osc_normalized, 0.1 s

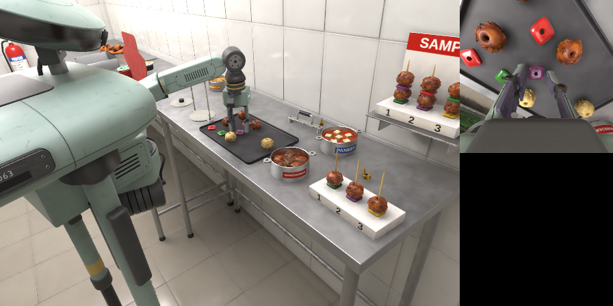R 709 88 31, 0 0 -100, 42 -91 0, 38. Base. Camera -48 -569 536, 62 59 -52, 64 -76 -10

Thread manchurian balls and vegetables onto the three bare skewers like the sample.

[-0.001, 0.001, -0.011, 0.000, 0.000, 0.000, 0.36, 0.000, 0.000, 0.000]
